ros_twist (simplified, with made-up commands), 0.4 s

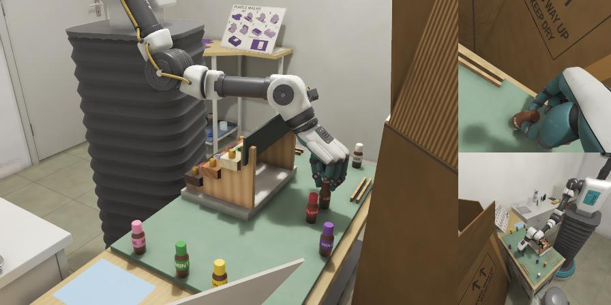R 574 -305 74, 0 0 -100, 96 -29 0, 7, tips 15 30 125, 16 60 125, 6 44 73, -10 40 65, -21 39 58. Base. Camera 586 -1083 513, -27 86 -43, 96 29 0

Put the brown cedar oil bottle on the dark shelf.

twist: {linear: {x: -0.003, y: 0.000, z: 0.067}, angular: {x: 0.00, y: 0.01, z: 0.15}}
gripper: {position: 0.000}
thumb: {thumb_x: 0.001, thumb_y: 0.008, thumb_z: -0.002}
index: {index_x: 0.002, index_y: -0.006, index_z: -0.001}
middle: {middle_x: 0.003, middle_y: 0.001, middle_z: -0.005}
ring: {ring_x: 0.000, ring_y: 0.000, ring_z: -0.006}
little: {little_x: 0.003, little_y: 0.001, little_z: -0.006}
cmd_vel: {linear: {x: 0.000, y: 0.000}, angular: {z: 0.000}}
